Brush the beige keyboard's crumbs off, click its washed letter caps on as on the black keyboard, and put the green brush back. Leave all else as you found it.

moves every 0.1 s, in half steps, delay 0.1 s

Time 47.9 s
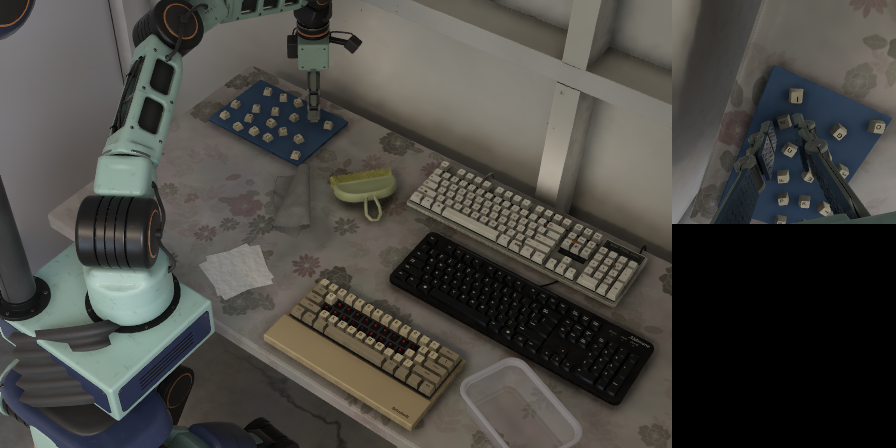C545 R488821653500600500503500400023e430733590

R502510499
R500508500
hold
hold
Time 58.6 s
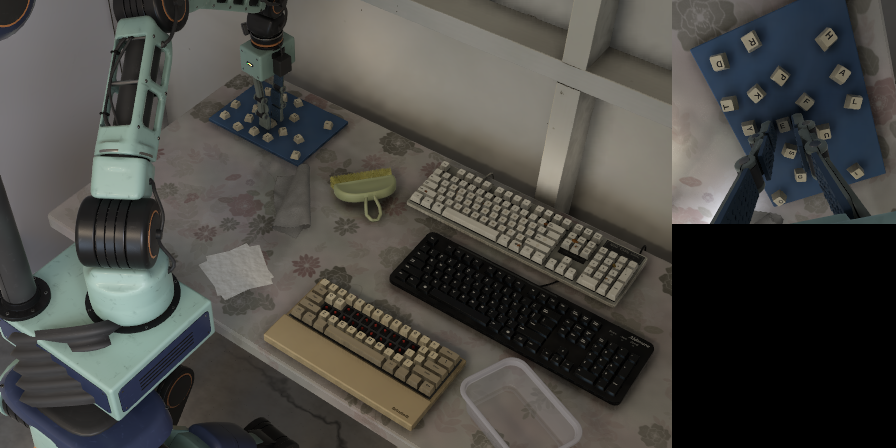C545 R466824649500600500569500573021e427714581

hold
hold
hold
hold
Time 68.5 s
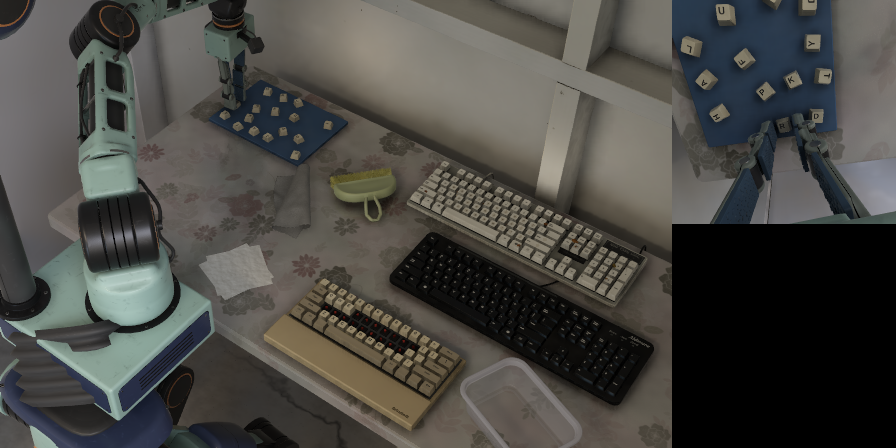C545 R446823665500600500450500414023e404735590

R500500500500500500477
R500500500
hold
hold
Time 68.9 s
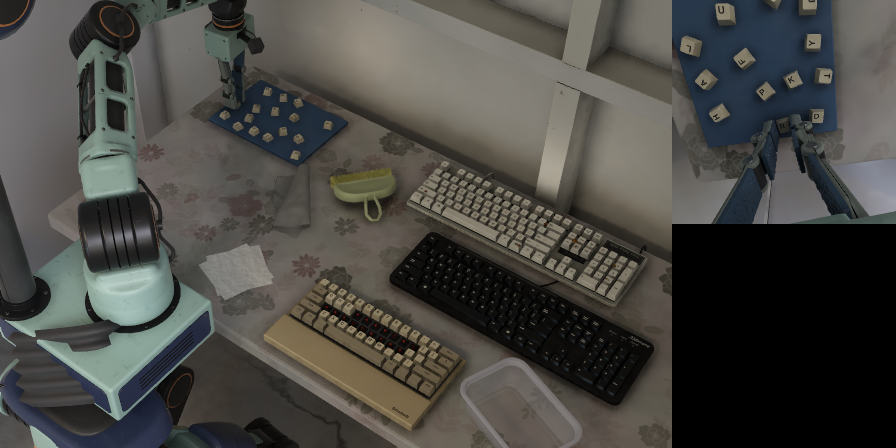C545 R446824665500600500450500414014e404735590

hold
hold
hold
hold
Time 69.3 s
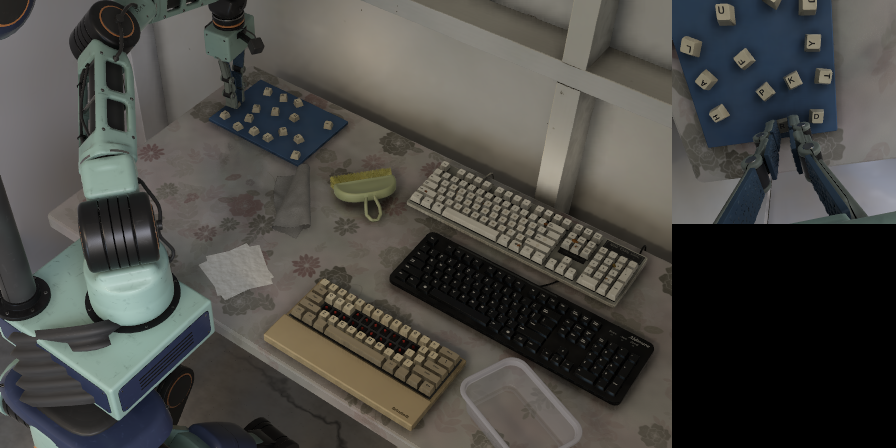C545 R446824665500600500450500414013e404735590

R500496500
R500490500
R500482497e495496496
R503476490500498500500
R511470472500492500500
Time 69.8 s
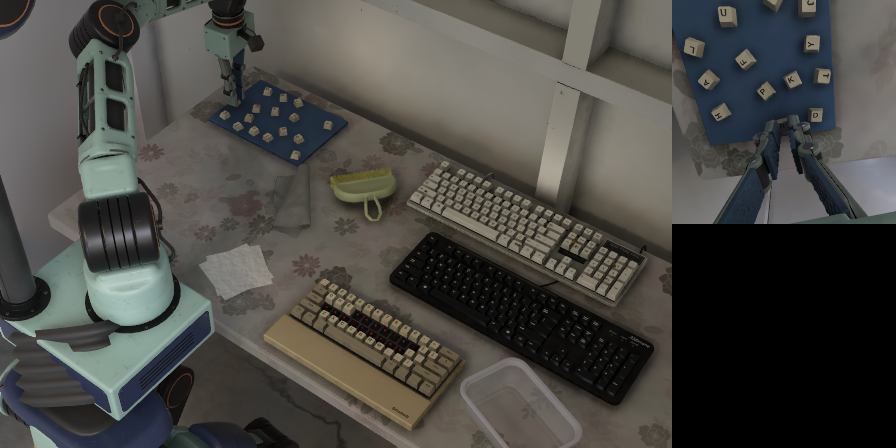C545 R447822665500600500450500414013e403735590

R524466452500484500500
R532470426500478500500
R539478406498472501500e482434463
R546486391498468501500e488436461
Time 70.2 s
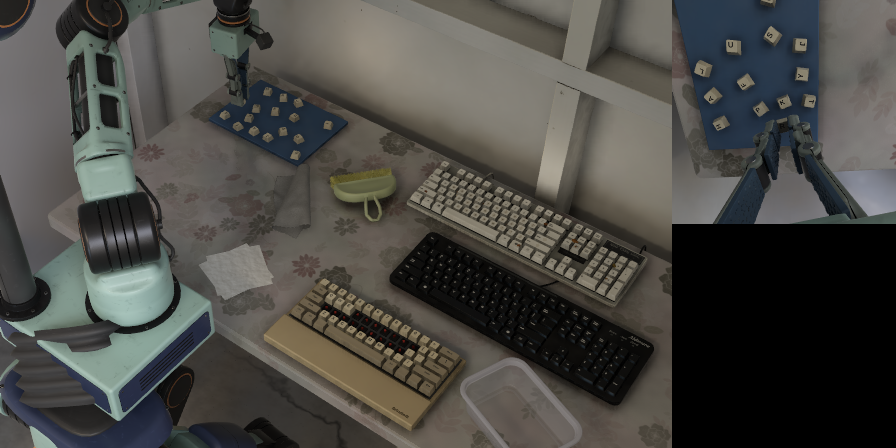C545 R451815654500600501460501409013e400724585

R549492386497464500500e498438461
R551496384499464498500e508440461
R549500386499466498500e516444461
R551500382497466500500e524446462
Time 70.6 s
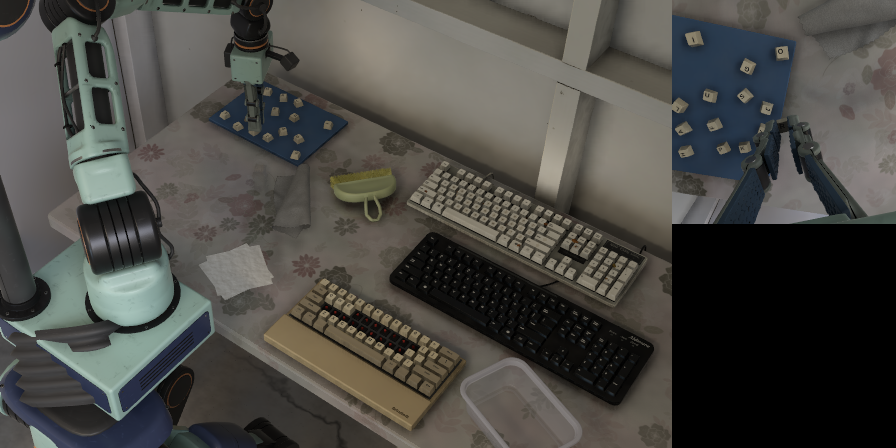C545 R461813630500600501484501401013e399710576

R552500383497464500500e531450462
R551500384497464500500e536452461
R551500384499466498500e540454460
R551498384499464498500e545456456
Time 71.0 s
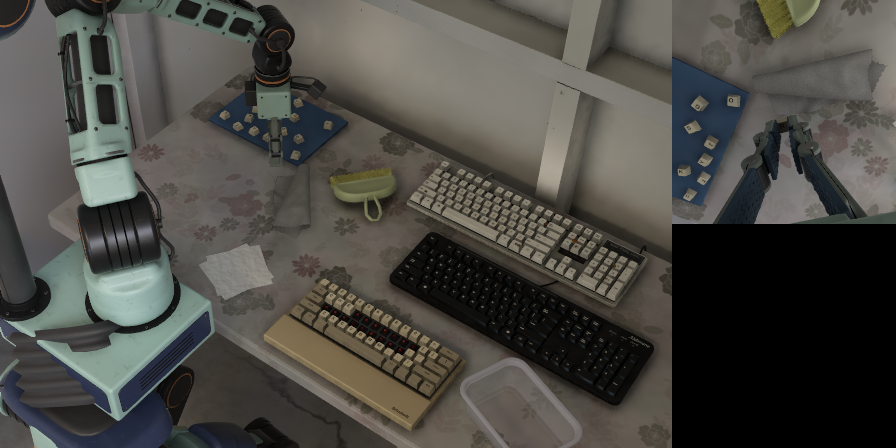C545 R472813604500600501511501401013e406698566

R552498383497464500500e549462456
R550498387497466500500e550468457
R550500387500466500500e552470459
R552500383500464500500
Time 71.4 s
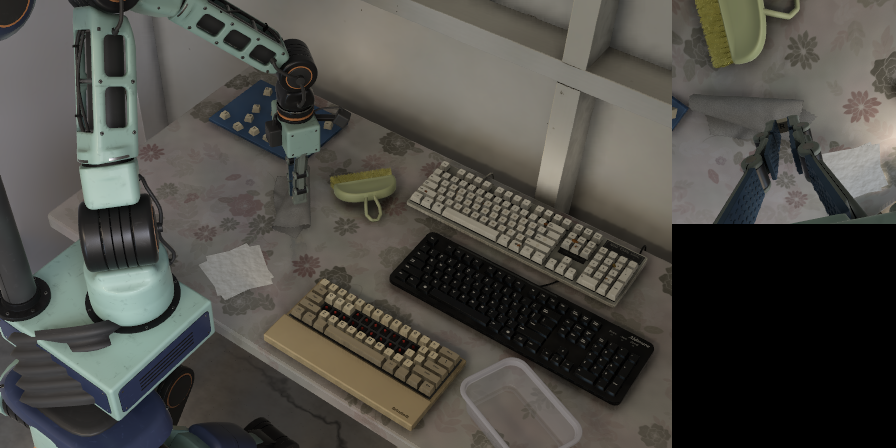C545 R483813578500600501537501407013e417689556

R551500384499464498500
R552500383497464500500
R550500387497466500500
R550506387499468498500e553496470
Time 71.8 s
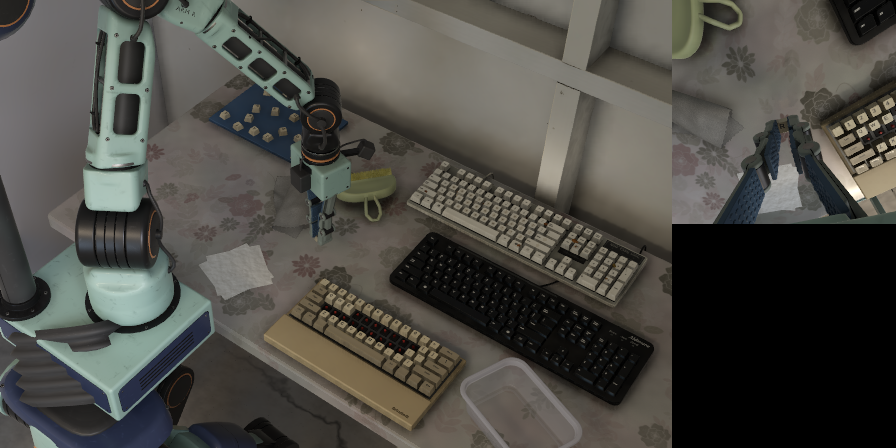C545 R494813552500600501560501420013e430683546

R549510386499470498500
R544516399499476498500
R538518417499482498500
R527516440497488500500
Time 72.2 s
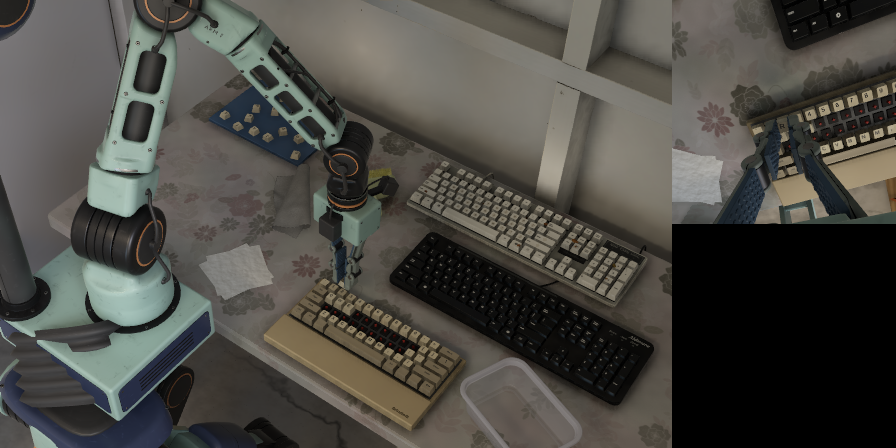C545 R504815528500600501576501435013e443683539

R517512462499494498500
R508506487499498498500
R502502496
hold
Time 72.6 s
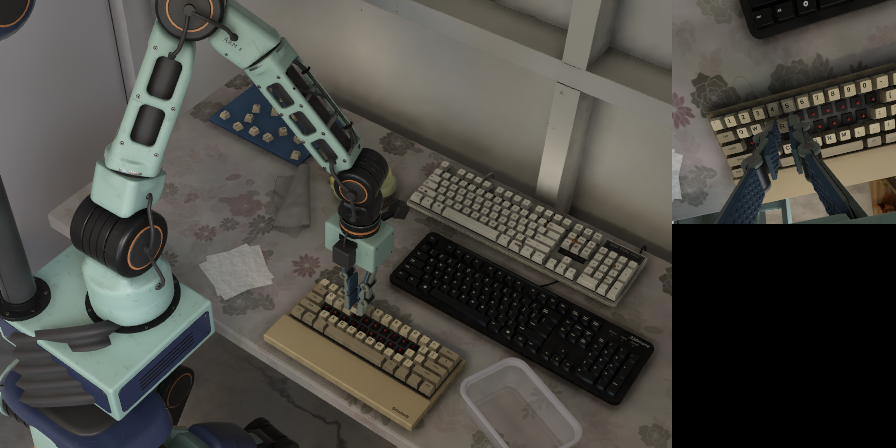C545 R508818519500600500580500440013e450685537

hold
R500502500
R502504499
R502508499
R503510500
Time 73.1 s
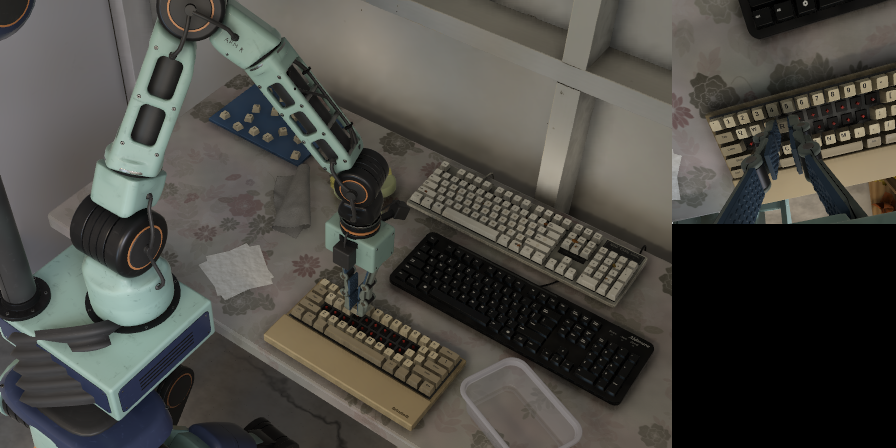C545 R508818519500600500580500440013e450685538

R501510502
R500506500500500500510
R499502498500500500507
hold
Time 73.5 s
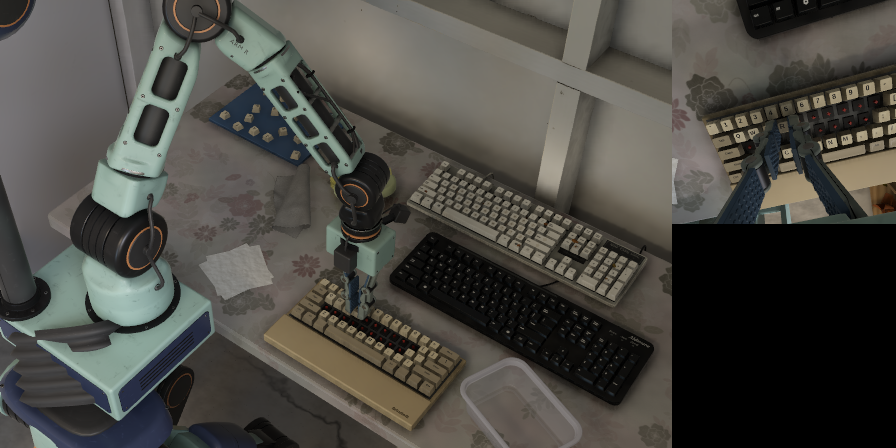C545 R509820519500600500580500440015e452686538

hold
hold
R501496502
R501492502500500500480
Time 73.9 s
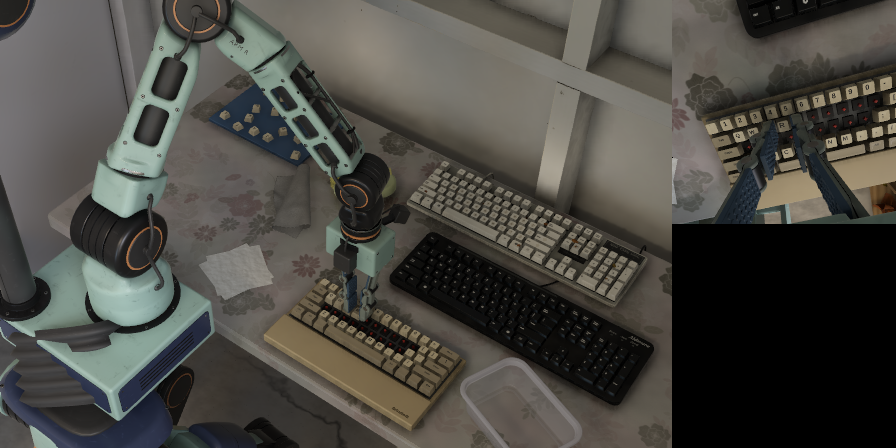C545 R508820518500600500580500440020e452686538

hold
R500498500
hold
hold
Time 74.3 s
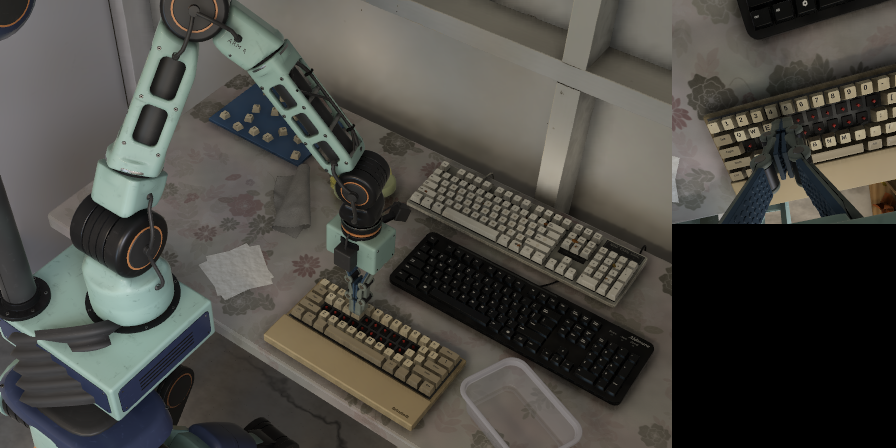C545 R509819519500600500580500440000e451686538

R500508500
R500516500
R500518500
R500516500
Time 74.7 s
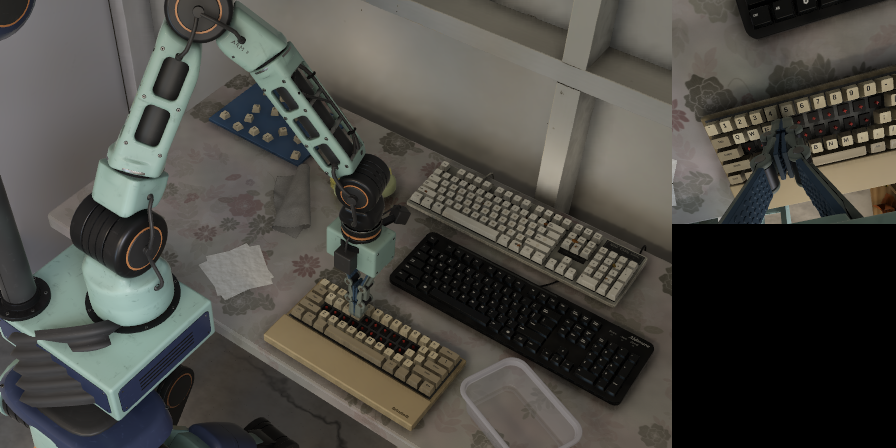C545 R509821519500600500580500440000e452686538

R500518500
hold
hold
R500510500
R498502501
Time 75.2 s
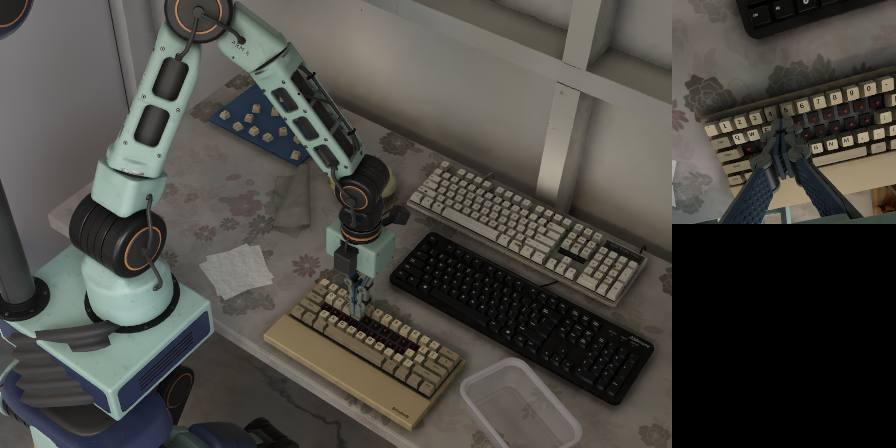C545 R509821519500600500580500440000e453686538

R494488509500504500500e485496506
R490472523500510500517
R482466546500520500500
R472468569500530500500
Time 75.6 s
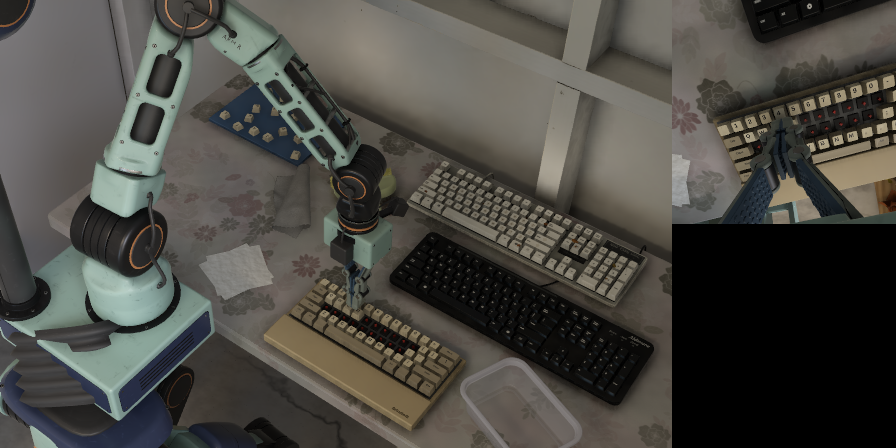C545 R507817522500600500576500435000e449685539

R460480590498538501500
R453488608498544501500e436504541
R452496613500548500500e436512548
R451500614500550500500e438516547
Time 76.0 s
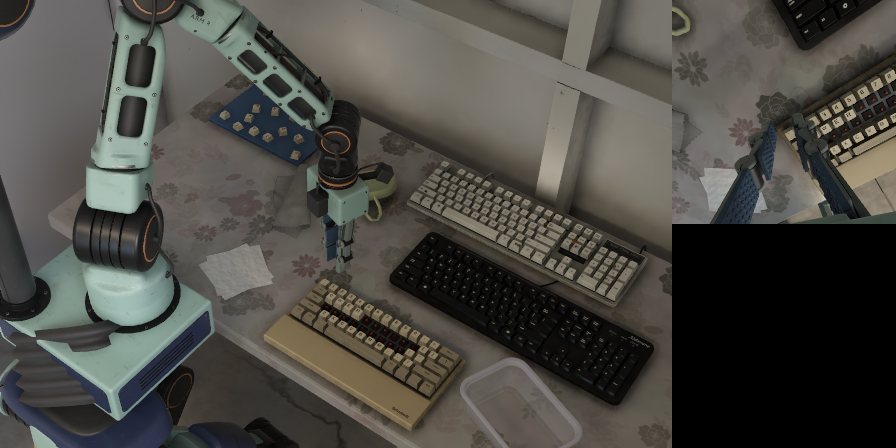C545 R499813543500600499554499416023e435684545

R450500617501550502500e439522548
R450500617503550500500e439526548
R452500613502550499500
R452500613500550500500
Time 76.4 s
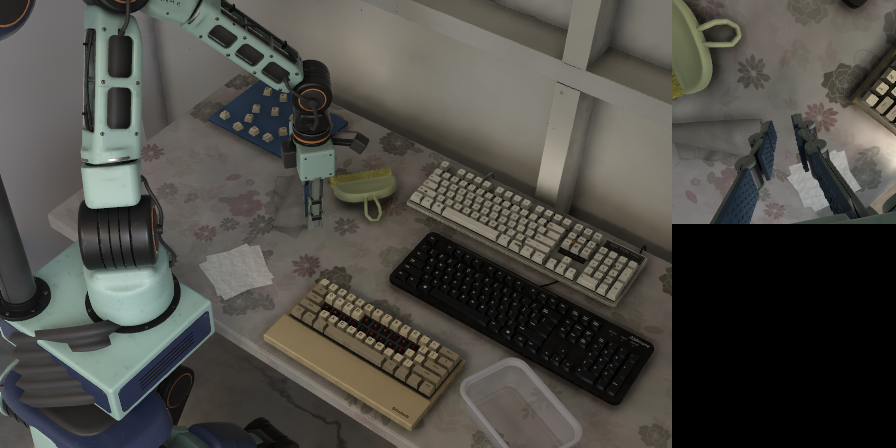C545 R488813569501600500518499402023e420688556

R452502613501548502500
R452502613503548500500e447544542
R450500617503550500500e447548542
R452500616503550500500e456550541
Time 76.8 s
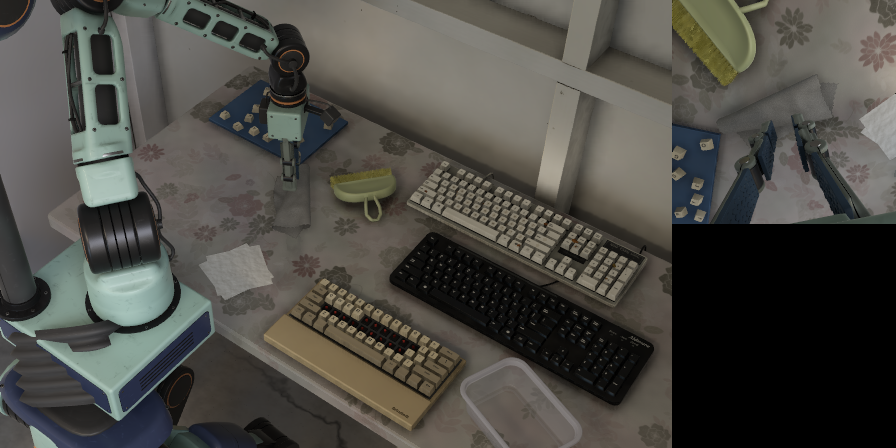C545 R477813595501600499481499402023e407697566

R454502612501548502500
R454504615501548502500
R456510611502544499500
R456518608502540499500
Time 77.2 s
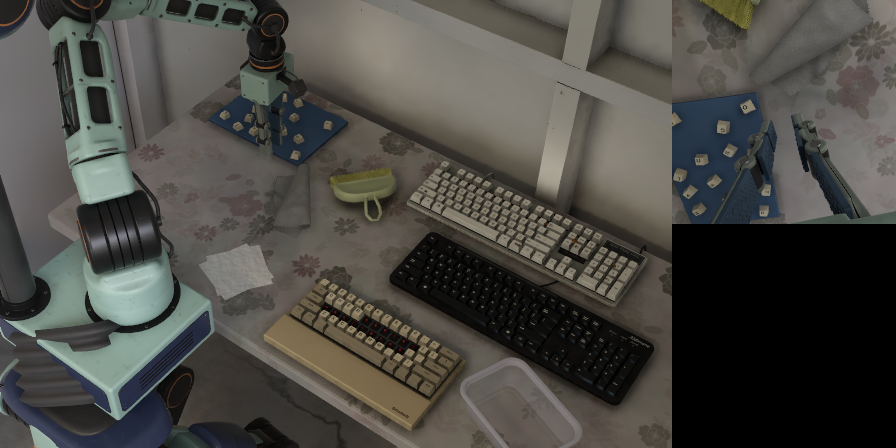C545 R467813620500600499447499415023e399709575

R460526597503532500500e491560534
R469530578503524500500
R481524554503516500500
R488518534503508500500
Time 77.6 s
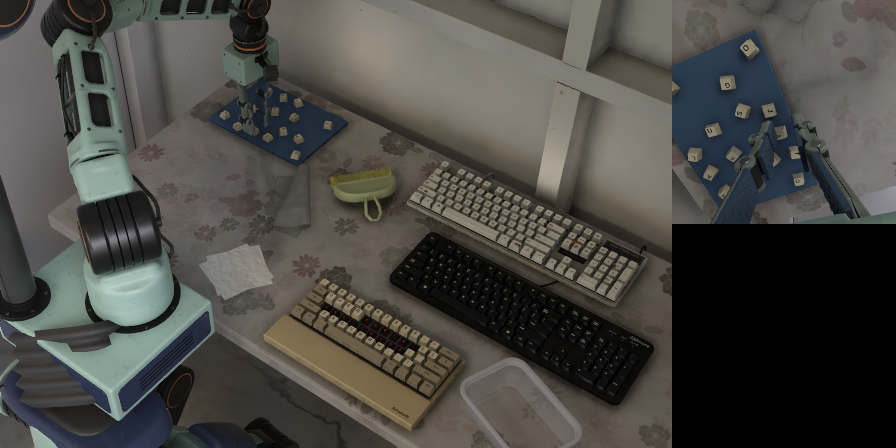C545 R458819640500600499430500429023e396722582

R496508515503504500500
hold
hold
hold
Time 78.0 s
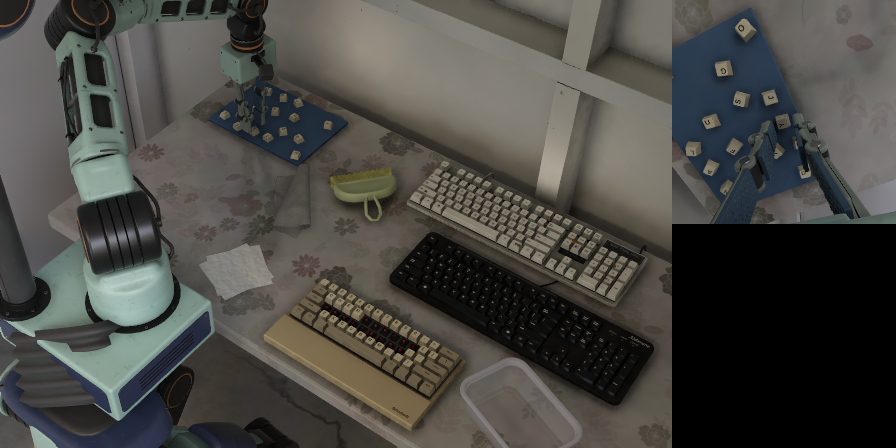C545 R457821643500600500428500431023e396725584

hold
hold
R502504499
R503506500
R503510500
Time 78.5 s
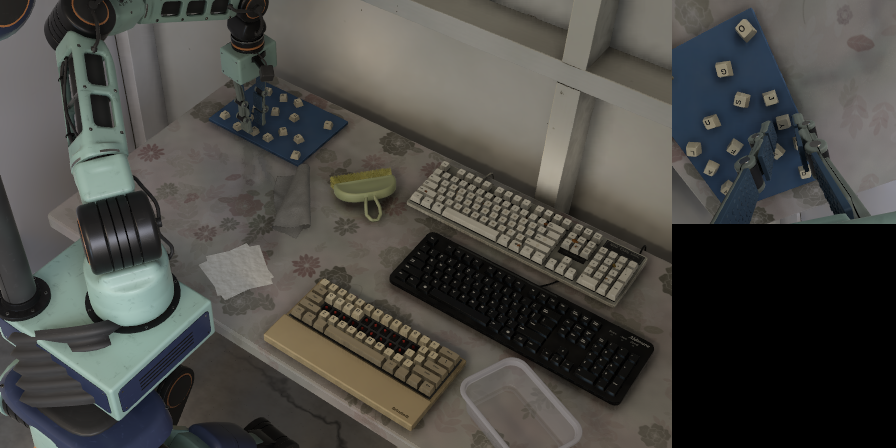C545 R457821643500600500428500431023e396725584

R502512499
R500510500
R500506500
R500504500
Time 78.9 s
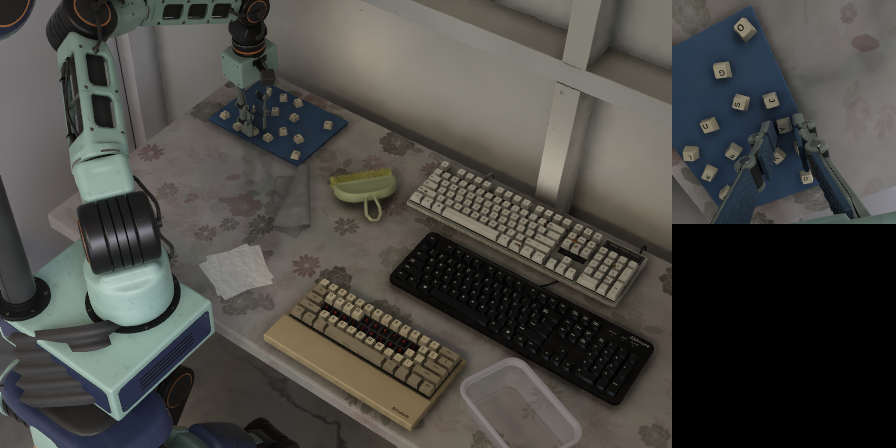C545 R458823643500600500428500431023e397726585

hold
hold
R500500500500500500477
hold
hold
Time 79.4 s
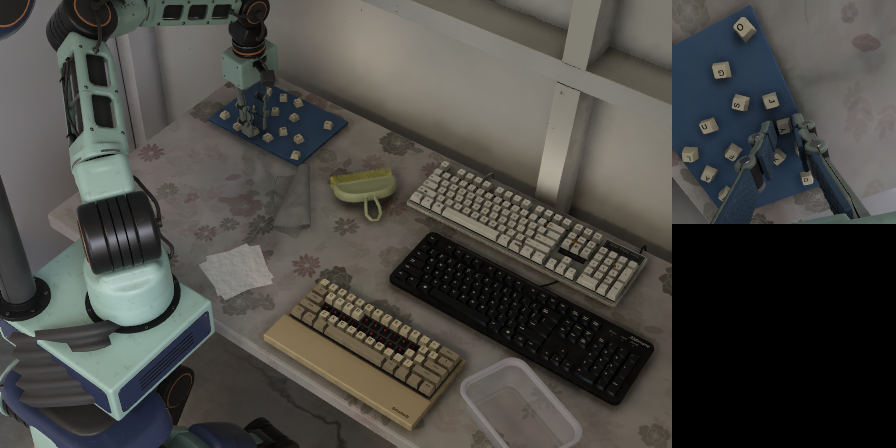C545 R458824643500600500428500431020e397726585

hold
hold
hold
hold
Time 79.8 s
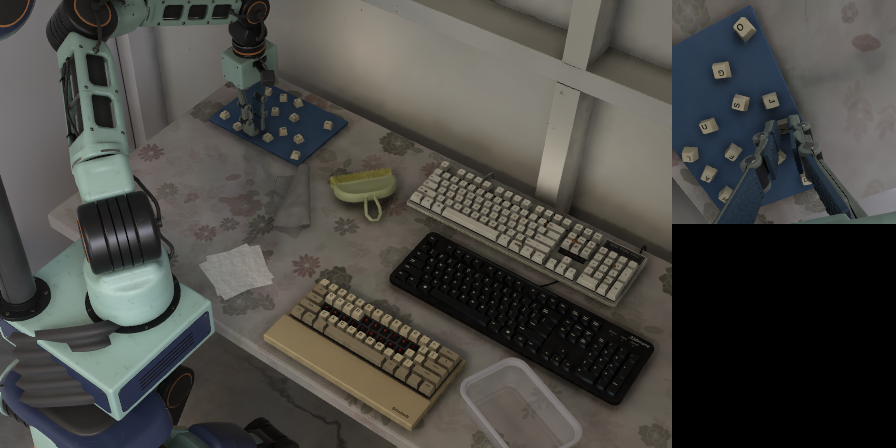C545 R458824643500600500428500431014e397726585

hold
R500496500
R500490500
R500482497
R504476492
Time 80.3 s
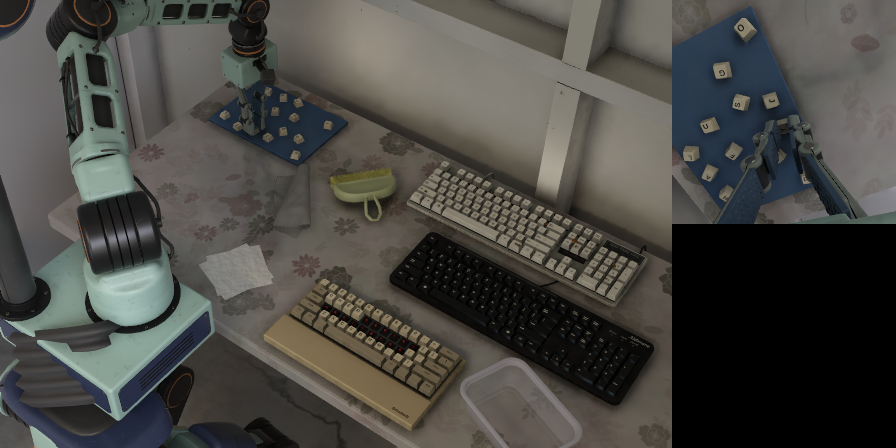C545 R458823643500600500428500431013e397726584

R512470473500498500500
R521468452e495470484
R533470428498498501500e496462478
R542478409497496500500e504458475
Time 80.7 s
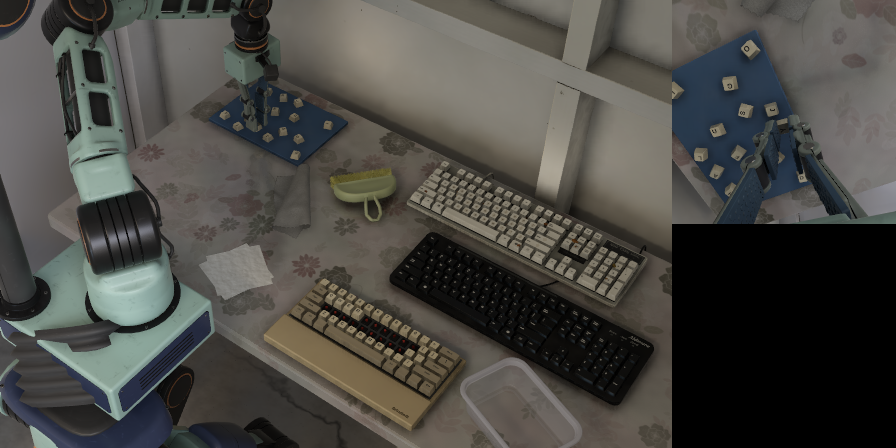C545 R460816637500600501429501430013e396720582

R549486396e510456473
R550492390500496500500e516458475
R552498389e522462479
R552500389497496500500e527466480
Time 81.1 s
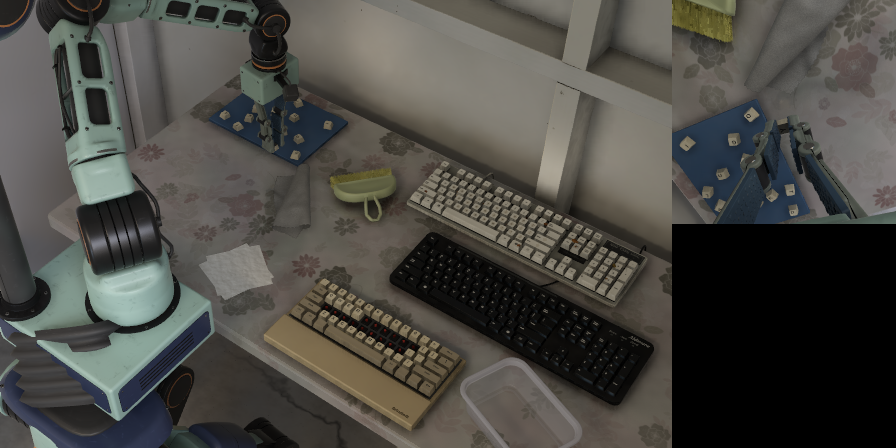C545 R470813614500600501431501428013e398710575

R552500389497494500500e533468480
R553500388e538470481
R552500386497496500500e544472482
R552500389497496500500e548474484
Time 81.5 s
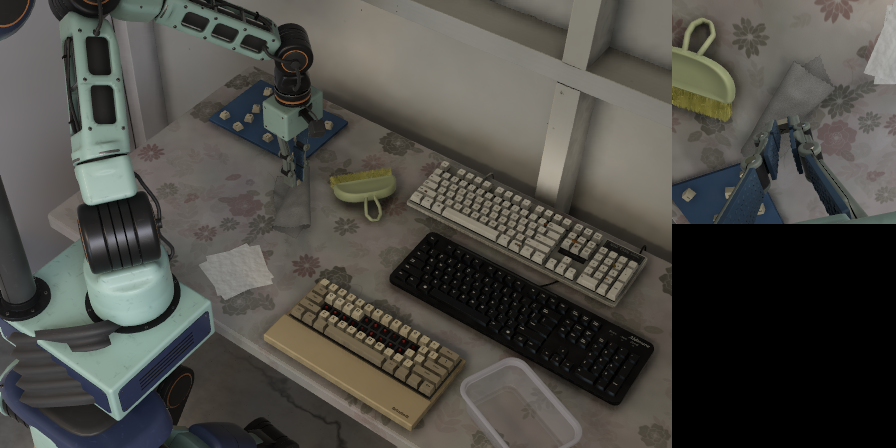C545 R482813589500600501433501426013e406702571

R553498390499496498500e554478485
R552500389500496500500e560480483
R550500387500496500500
R553500388499496498500
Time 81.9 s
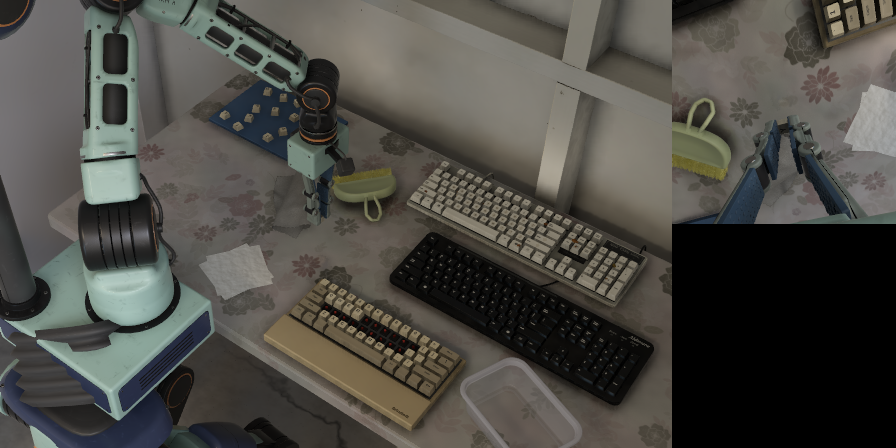C545 R493813564500600501435501424013e418697566

R553500388497496500500
R553502388497496500500e574496479
R553504390499496498500e577502480
R550510393
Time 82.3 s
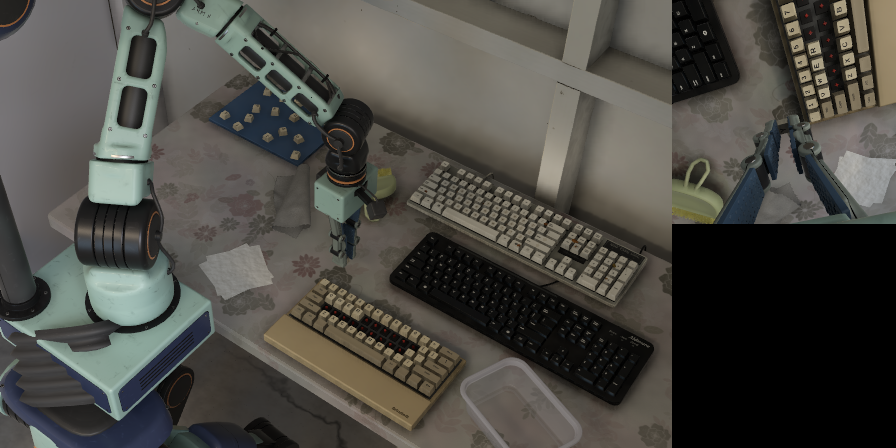C545 R504813539500600501438500422013e435694560

R545516404499498498500
R537518420
R526514445
R516512465
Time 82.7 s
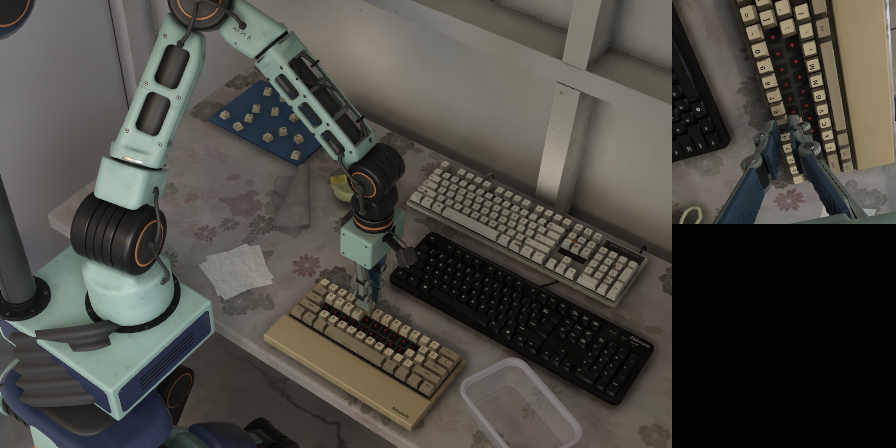C545 R514816518500600501439501421013e453695554

R507506482
R504500495500498500500
hold
hold
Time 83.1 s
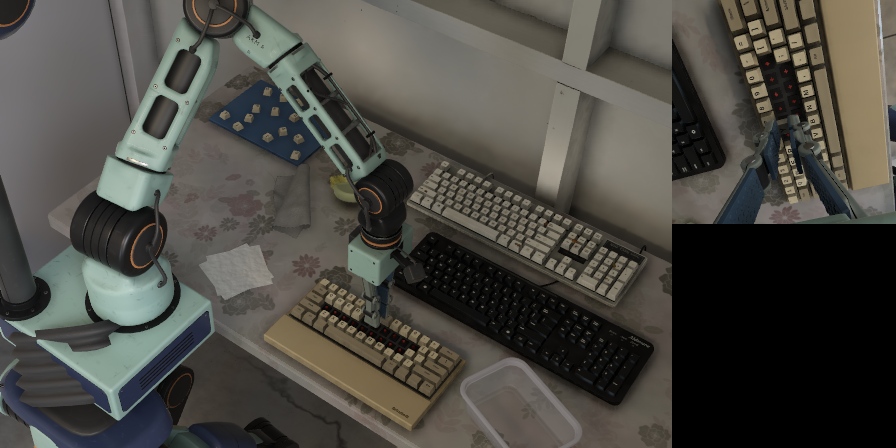C545 R516818513500600500440500420013e457696552

R500504500
R500506500
R500508500
R500510500
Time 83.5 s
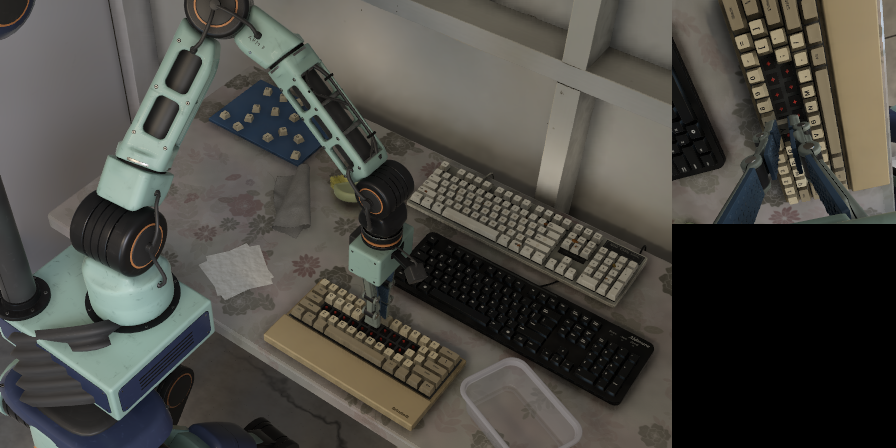C545 R516818513500600500440500420013e457696552

R500510500
R500506500500500500510
R500504500500500500507
hold
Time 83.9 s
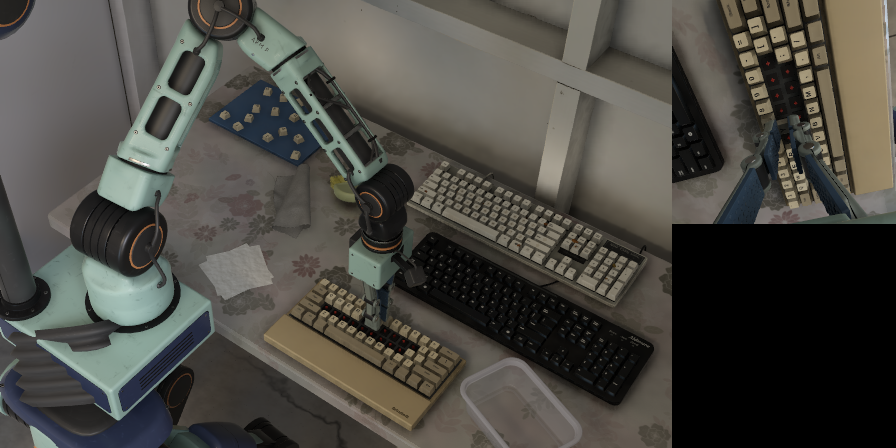C545 R516820513500600500440500420014e458697553

hold
R500500500
R500496500
R499492498
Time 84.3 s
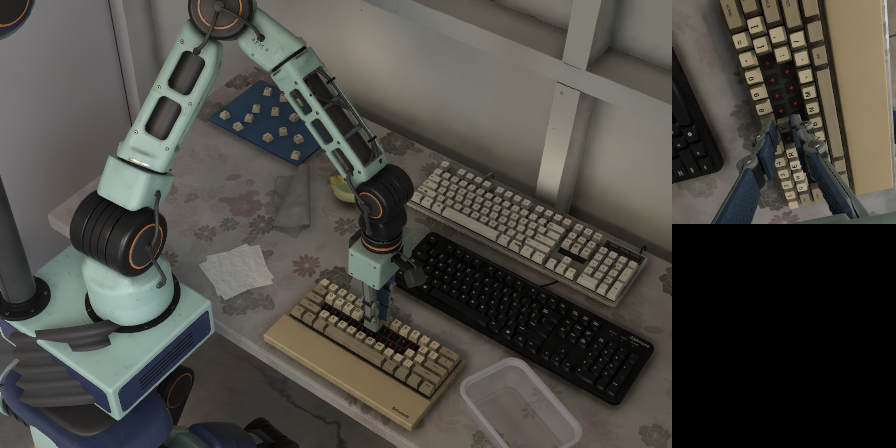C545 R516820513500600500440500420021e458697552

hold
hold
R500500500500500500480
hold
hold
